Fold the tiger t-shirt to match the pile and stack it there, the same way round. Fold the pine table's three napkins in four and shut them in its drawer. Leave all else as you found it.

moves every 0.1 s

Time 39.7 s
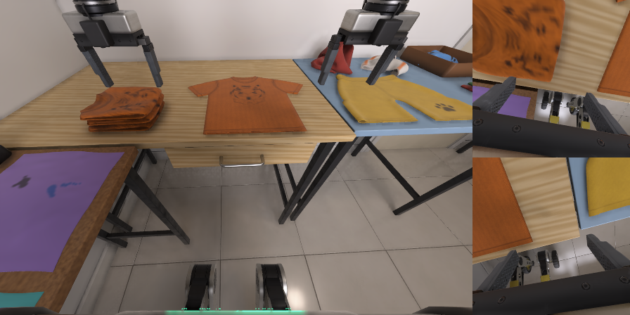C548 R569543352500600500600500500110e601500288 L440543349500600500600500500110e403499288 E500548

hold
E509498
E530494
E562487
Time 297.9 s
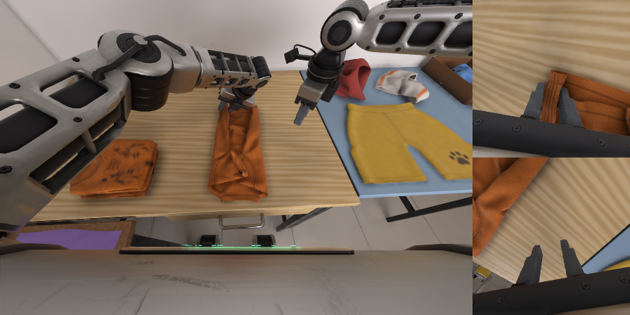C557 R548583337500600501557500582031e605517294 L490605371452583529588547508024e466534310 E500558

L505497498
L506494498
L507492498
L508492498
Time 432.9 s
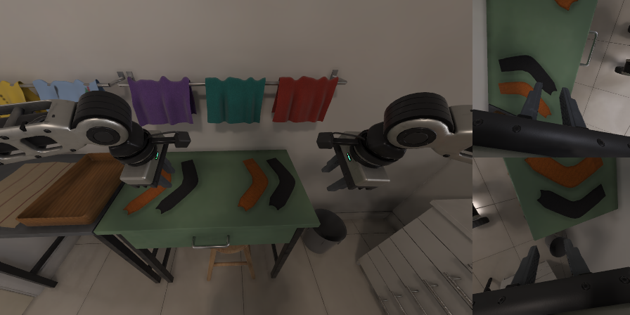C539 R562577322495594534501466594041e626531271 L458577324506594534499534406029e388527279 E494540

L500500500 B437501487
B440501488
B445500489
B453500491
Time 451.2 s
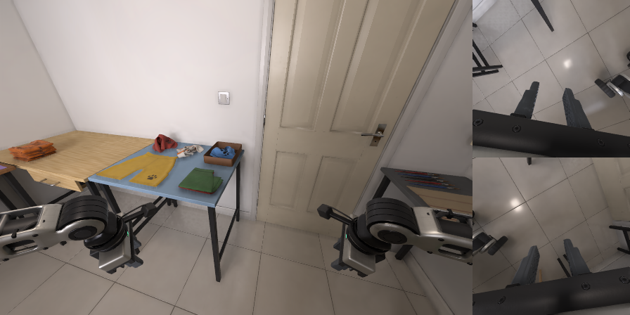C527 R569609315501597526551477583041e627543256 L434609317501597526549522416039e378543264 E500528

B500500576
B500500574
B500500572
B500500569
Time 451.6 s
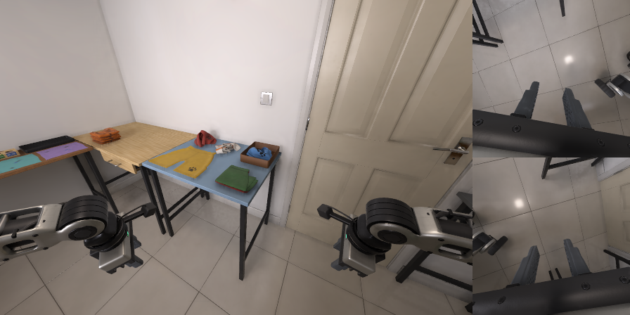C527 R569609315501597526551477583041e627543256 L434609317501597526549522416039e378543263 E500528

B500500566
R501500500 B500500563
L501500500 B500500561
B500500557
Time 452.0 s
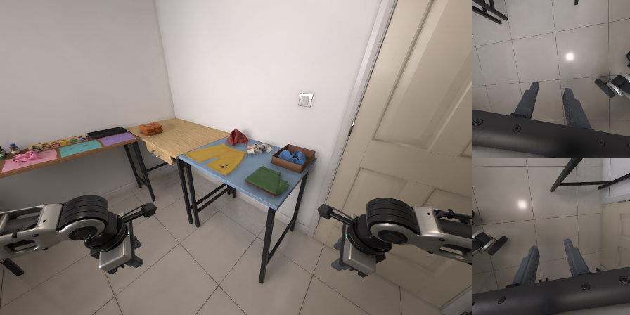C527 R569609315501597526551477583041e627543256 L434609317501597526549522416039e378543263 E500528

B500500553
B500500550
B500500547
L500500501 B500500543
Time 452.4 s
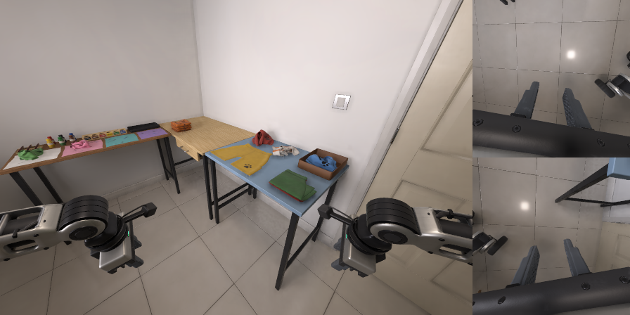C527 R569609315501597526551477583041e627543257 L434609317501597526549522416039e378543262 E500528

B500500538
R500500500500500501500 B500500534
B500500530
R501500499 B500500526
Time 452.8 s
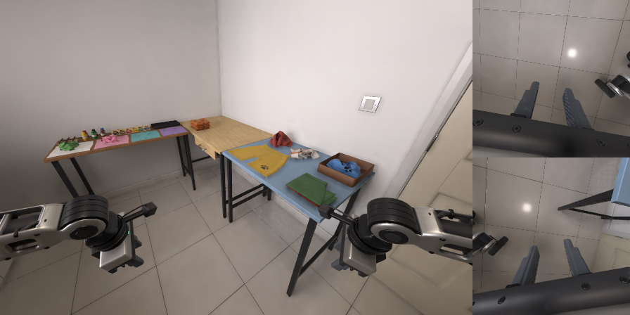C527 R569609315500597526551478583041e627543258 L435609317501597526549522416039e378543262 E500528

B500500522
B500500517
L501500500 B500500513
B500500508
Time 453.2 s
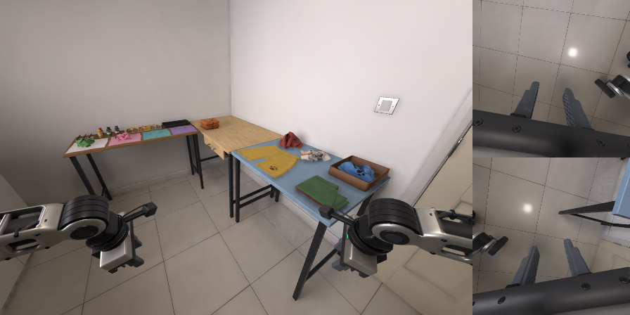C527 R570609315500597526551478583041e627543258 L435609317501597526549522416039e377543261 E500528

B500500504
hold
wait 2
B503500500
B509500500
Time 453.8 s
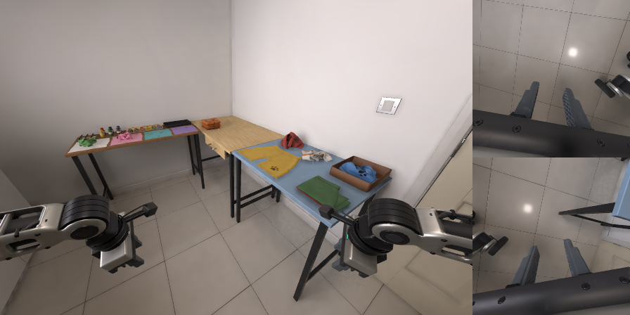C527 R570609315500597526551477583041e627543259 L435609317501597526549522416039e377543261 E500528

B517500500
B526500500
B534500500
B542500500
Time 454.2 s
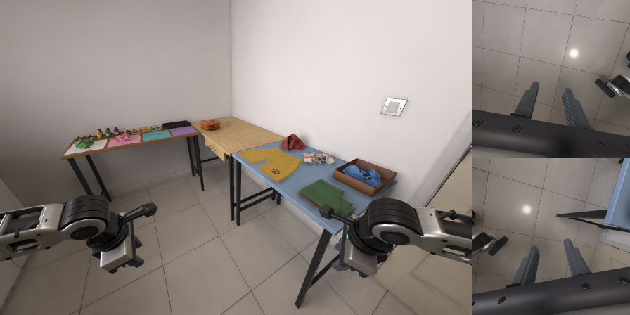C527 R570609315500597526551477583041e627543259 L435609317501597526549522416039e377543261 E500528

B548500500
B554500500
B558500499
B562500499
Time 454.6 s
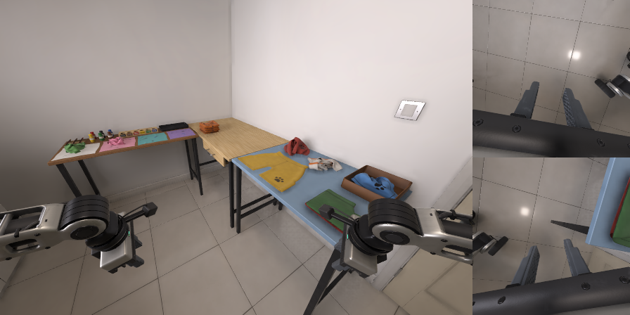C527 R570609315500597526551478583041e627543259 L435609317501597526549522416039e377543261 E500528

B566500500
B569500500
B570500499
B570500499
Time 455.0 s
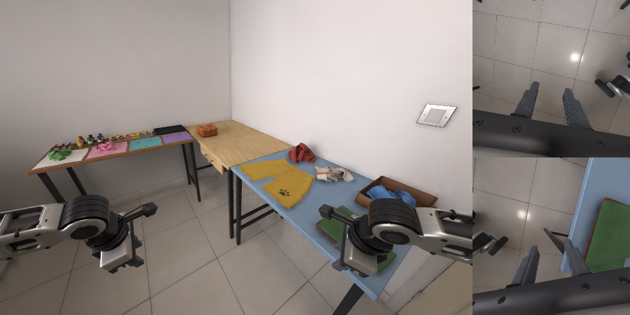C527 R570609315500597526551478583041e627543258 L435609317501597526549522416039e377543260 E500528

B569500500
B567500500
B564500500
B561500499
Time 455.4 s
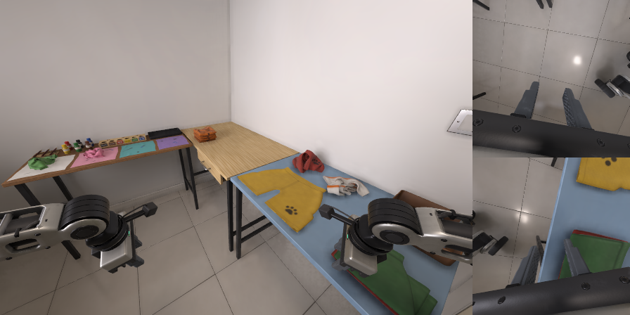C527 R570609315500597526551478583041e627543258 L435609317501597526549522416039e377543260 E500528

B556500499
B551500500
B545500500
B538500500
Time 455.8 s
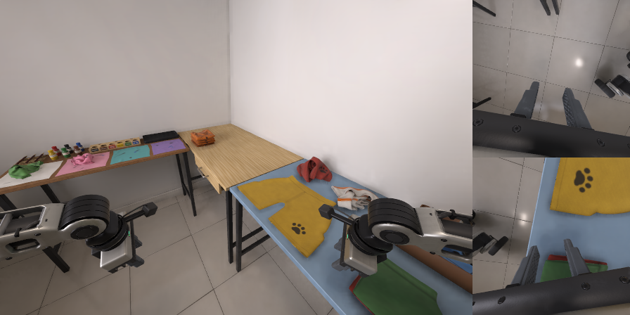C527 R570609315500597526551478583041e627543258 L435609317501597526549522416039e377543260 E500528

B530500500
B522500500
B514500500
hold
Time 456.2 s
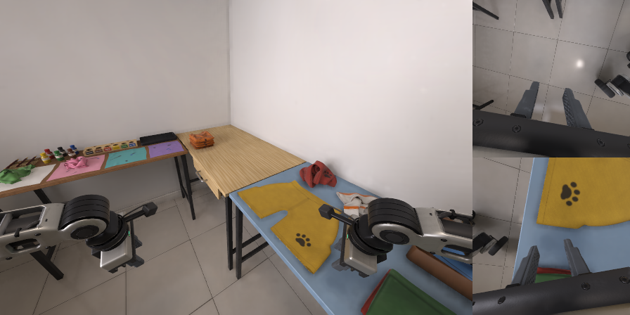C527 R570609315500597526551478583041e627543258 L435609317501597526549522416039e377543260 E500528

B502500495
B504500487
B508500477
R501501501 B511500468
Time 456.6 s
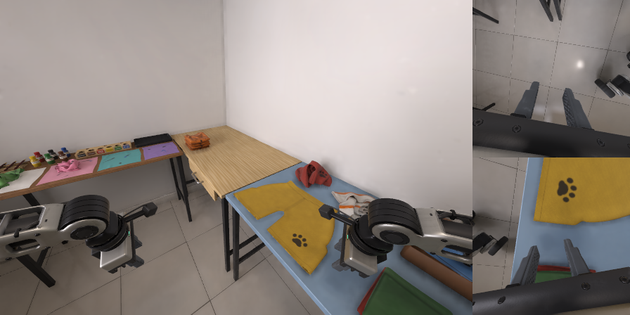C527 R570609315500597526551477583041e627543259 L435609317501597526549522416039e377543261 E500528

L501500501 B514499459
B517499451
B520499443
B522499437
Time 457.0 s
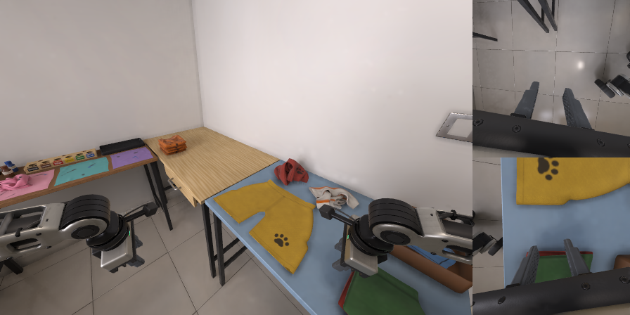C527 R570609315500597526551478583041e627543258 L435609317501597526549522416039e377543261 E500528

R500500499 B523499431
R501500499 L501500500 B524498427
B525498423
B526498421
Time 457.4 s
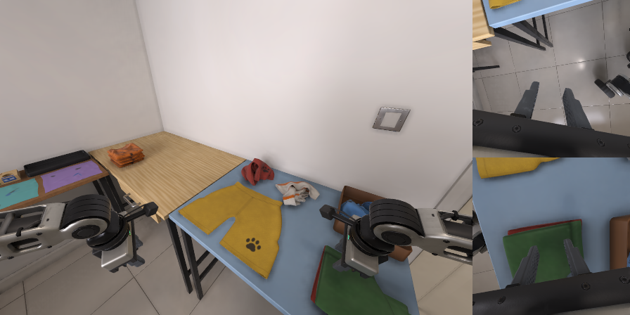C527 R570609315500597526551478583041e627543258 L435609317501597526549522416039e377543261 E500528

B526498420
B526498421
B526498422
B525498425
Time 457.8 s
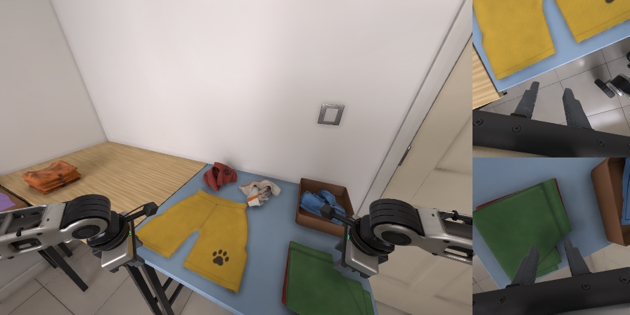C527 R570609315500597526551478583041e627543258 L435609317501597526549522416039e377543261 E500528

B524499428
B522499433
B520499440
B518499447
